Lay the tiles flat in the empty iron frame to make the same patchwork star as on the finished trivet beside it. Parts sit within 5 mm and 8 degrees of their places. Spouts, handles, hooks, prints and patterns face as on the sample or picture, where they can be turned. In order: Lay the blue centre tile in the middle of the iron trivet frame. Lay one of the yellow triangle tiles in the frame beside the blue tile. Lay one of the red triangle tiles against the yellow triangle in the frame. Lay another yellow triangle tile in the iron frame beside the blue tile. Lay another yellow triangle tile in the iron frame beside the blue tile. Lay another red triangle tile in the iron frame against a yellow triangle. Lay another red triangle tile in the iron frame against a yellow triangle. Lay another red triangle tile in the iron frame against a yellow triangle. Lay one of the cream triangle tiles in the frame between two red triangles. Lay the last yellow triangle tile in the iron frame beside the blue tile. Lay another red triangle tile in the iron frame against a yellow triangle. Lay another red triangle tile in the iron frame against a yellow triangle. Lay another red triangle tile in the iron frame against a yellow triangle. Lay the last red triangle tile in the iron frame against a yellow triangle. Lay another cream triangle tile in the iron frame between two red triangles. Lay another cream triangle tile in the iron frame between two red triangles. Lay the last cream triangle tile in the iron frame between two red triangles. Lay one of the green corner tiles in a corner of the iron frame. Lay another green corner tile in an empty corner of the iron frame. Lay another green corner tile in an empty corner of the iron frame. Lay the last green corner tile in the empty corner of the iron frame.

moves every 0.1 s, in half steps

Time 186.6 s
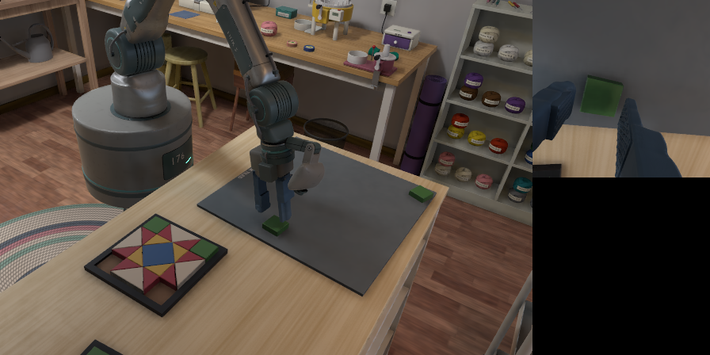C534 R516655439517598487576479438047e457530502

hold
R497500500
hold
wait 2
R500514500
R503526500
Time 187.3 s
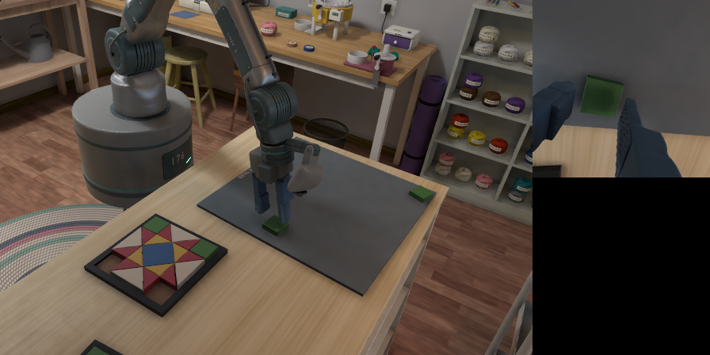C534 R516656439517598487576479438047e457531502

R504530498
R504526498
R500520500
R499512502
hold
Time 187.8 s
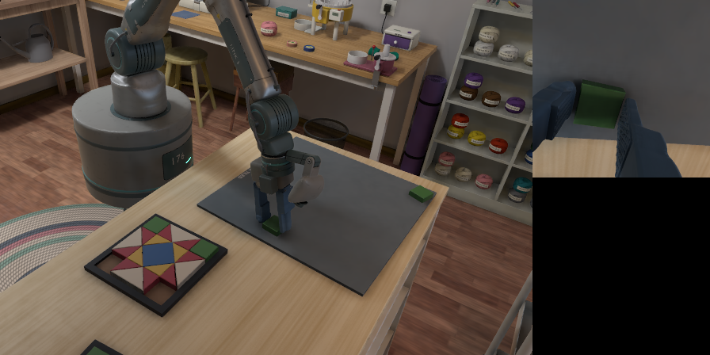C534 R517661438517598487576479438047e459534499

R499502502
hold
hold
R499500502500498500491
hold
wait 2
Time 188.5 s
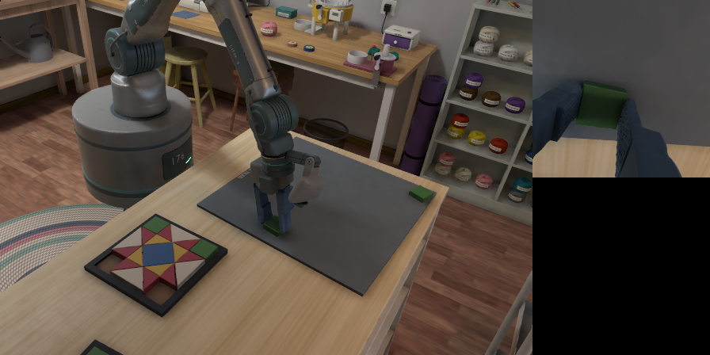C534 R517661438517598487576479439041e459534499

R499496502
R499484502500500500496
R496474499
R489470495
R471470482498488499500
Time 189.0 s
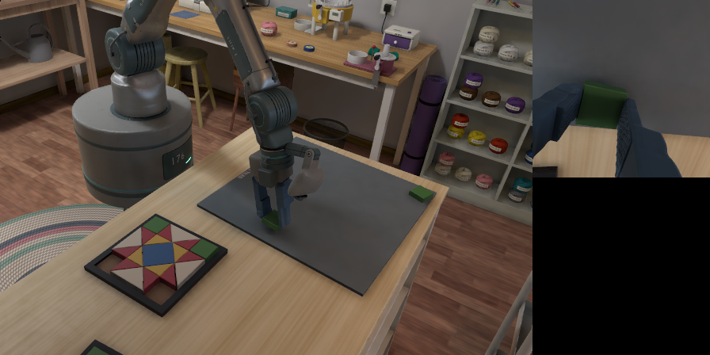C534 R516656437517598487577479439041e457532501

R446472461498468499500
R422480444501446498500
R409488435501428498500
R401494429500418500500
R394498424498410499500
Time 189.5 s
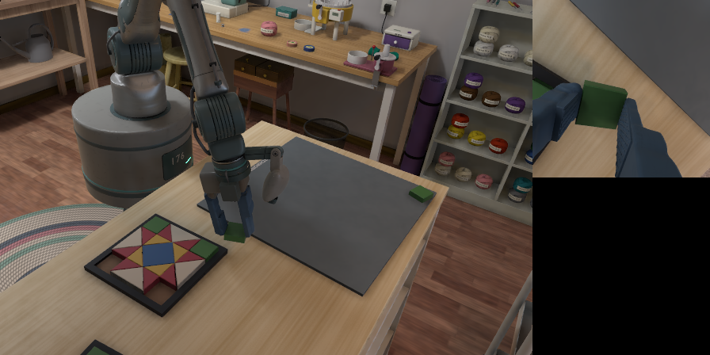C534 R494652421523597498597477492041e445532492

R390506421498402499500
R386510415500398497500
R386512415501398498500
R398512426501404498500
R418512443500414500500
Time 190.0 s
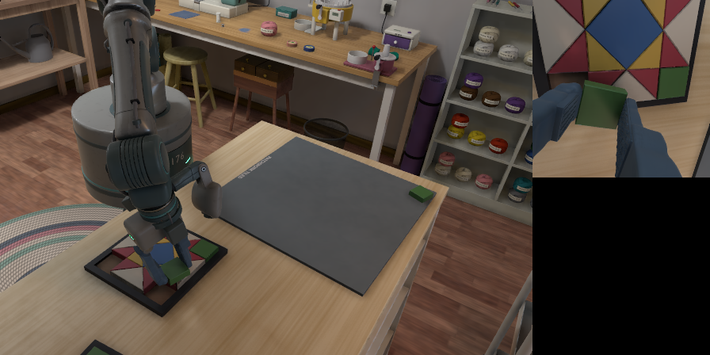C534 R466654399519597518567474570041e434548472

R448508465498440499500
R474504484499468502500
R491500496499486502500
R499502502
hold
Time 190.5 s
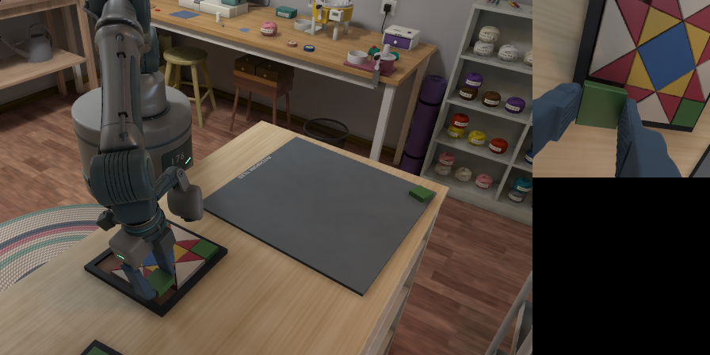C534 R461655395514597521550475583041e432555467

hold
hold
hold
R500498503
R502498504
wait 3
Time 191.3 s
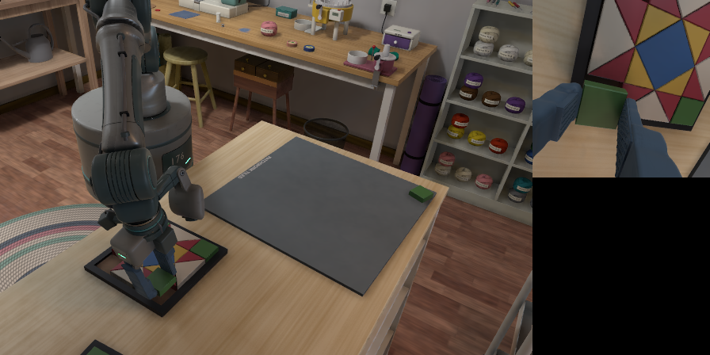C534 R461655395514597521550475583041e432555467

R498510503
R498520503
R498524503
R499520502
R499514504
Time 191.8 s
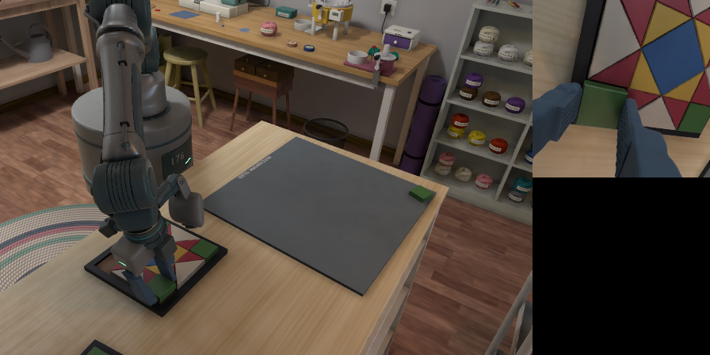C534 R461659395514597521550475583041e432556466

R500508507
R500504507
R499506504
R498508503
hold
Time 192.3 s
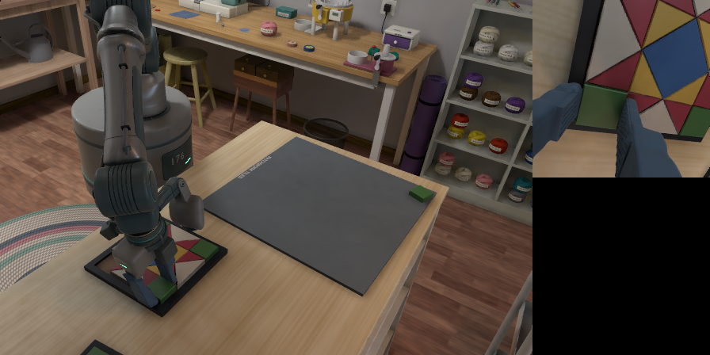C534 R461661396514597521550475583041e432557466

R499502504
hold
hold
R499500502
R499500502498500499510
R499500502498500499503
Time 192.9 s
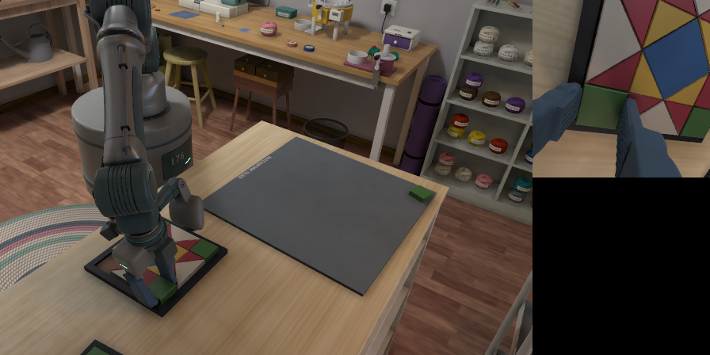C534 R461661396514597520550475583041e432557466

hold
R499488502
R500478503
R505468506
R515466513500502500503
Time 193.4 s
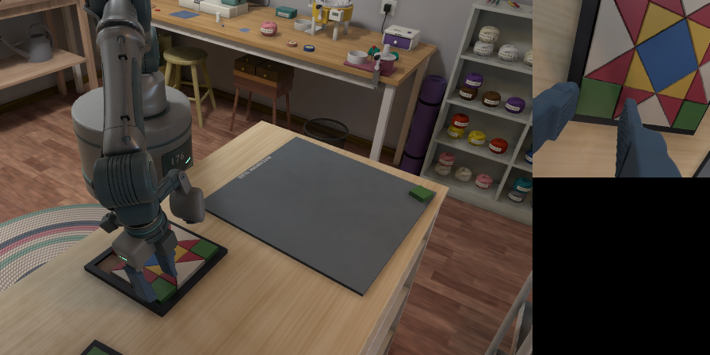C534 R462656397514597520550475583044e432554468

R539468525500508500500
R565474540500518500500
R594480555500528500500
R610486567500536500500
R616494571500542500500
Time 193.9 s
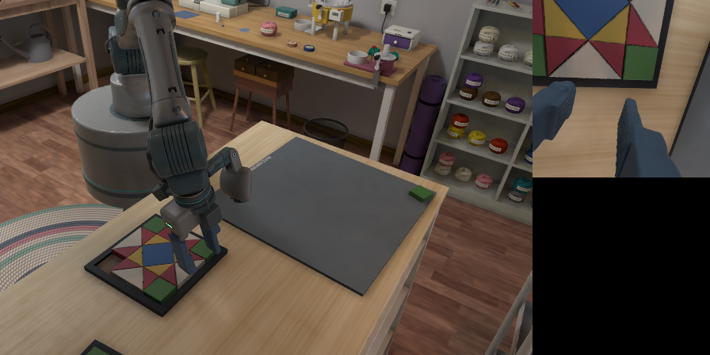C534 R484651409518597517568475570047e440545476

R617498570500542500500
R620500569500542500500
R619500571500542500500
R619500571500542500500
R619500571498542499500
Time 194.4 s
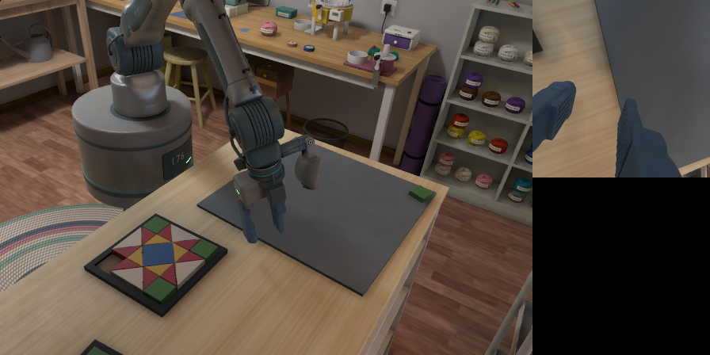C534 R515651427522597509589476539047e454540488

R620500569498544499500
R617498570500544497500
R617500570501542498500
R619500568501542498500
R620502569500542500500
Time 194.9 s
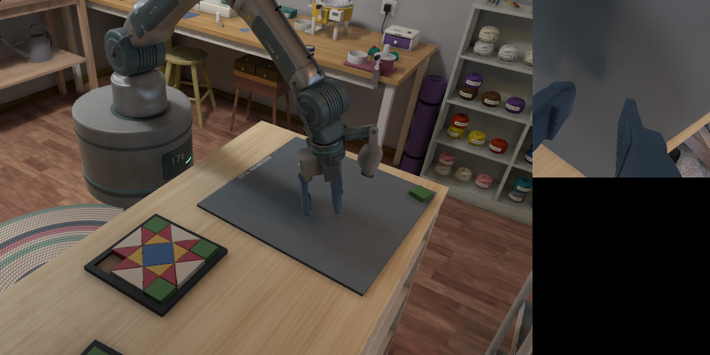C534 R547651445524597501597476502047e468540500

R619500568498542499500
R619500568498544499500
R619500568500544497500
R619504568500542497500
R619508568500542497500
